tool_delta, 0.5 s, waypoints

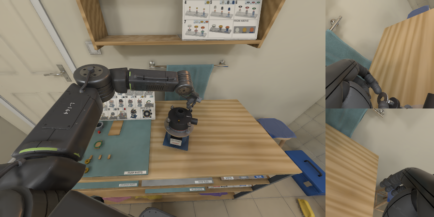R 477 231 146, 0 100 0, 31 0 95, 81, tips 13 -10 103, 18 89 104, 3 90 105, -11 90 102, -24 88 86. L 151 379 435, 0 100 0, -68 0 -73, 6, tips 15 -25 91, 15 -51 91, 6 -37 55, -9 -36 48, -18 -35 43. Base. Head 18 42. Camera 613, 0 67 74, 100 0 0

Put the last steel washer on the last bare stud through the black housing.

R500500500500500500500 L501500510500500500494t500496498i501504498m500500500r500500500l500500500 B500500500
